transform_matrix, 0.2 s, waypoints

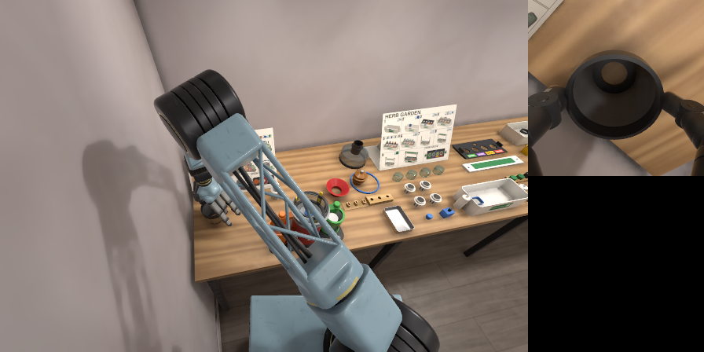R 604 423 91, -1 -2 -100, -53 -85 2, 95, tips 0 -62 176, 30 114 166, 0 56 178, -30 112 167. Base. Camera 18 203 984, 65 -1 -76, -1 -100 0
matrix: 0.848 -0.529 -0.009 0.604 -0.529 -0.848 -0.016 0.423 0.001 0.019 -1.000 0.091; gripper: 0.095; thumb: 0.000 -0.062 0.176; index: 0.030 0.114 0.166; middle: 0.000 0.056 0.178; ring: -0.030 0.112 0.167
base: 0.000 0.000 0.000

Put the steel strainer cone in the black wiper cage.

matrix: 0.849 -0.529 -0.010 0.604 -0.529 -0.848 -0.017 0.423 0.001 0.019 -1.000 0.092; gripper: 0.080; thumb: 0.000 -0.047 0.176; index: 0.030 0.106 0.171; middle: 0.000 0.037 0.177; ring: -0.030 0.106 0.171
